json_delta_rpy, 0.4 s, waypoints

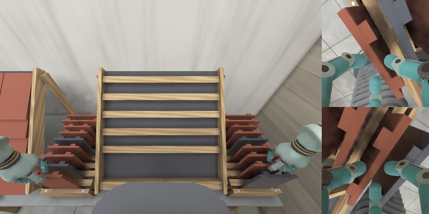R 318 -520 989, 0 0 -100, -100 0 0, 29, tips 0 -23 147, 20 11 146, -19 11 146. L 271 520 988, -1 0 -100, 100 0 -1, 29, tips 0 22 147, 20 -11 147, -19 -11 146. Base. Head 0 42. Camera 107 0 1541, 74 0 -67, 0 -100 0

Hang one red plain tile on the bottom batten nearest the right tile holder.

{"right": {"position": {"x": -0.2, "y": 0.2, "z": -25.6}, "thumb": {"thumb_x": 0.0, "thumb_y": 0.0, "thumb_z": 0.1}, "index": {"index_x": 0.4, "index_y": 0.1, "index_z": 0.1}, "middle": {"middle_x": -0.4, "middle_y": 0.1, "middle_z": 0.1}}, "left": {"position": {"x": 0.1, "y": 0.2, "z": -26.3}, "rotation": {"roll": 0.0, "pitch": -0.1, "yaw": 0.0}, "thumb": {"thumb_x": 0.0, "thumb_y": 0.2, "thumb_z": 0.1}, "index": {"index_x": 0.0, "index_y": 0.5, "index_z": -0.4}, "middle": {"middle_x": -0.4, "middle_y": -0.1, "middle_z": 0.1}}, "base": {"forward": 0.0, "left": -0.1, "turn_left": 0.0}, "head": {"pan": 0.1, "tilt": 0.0}}
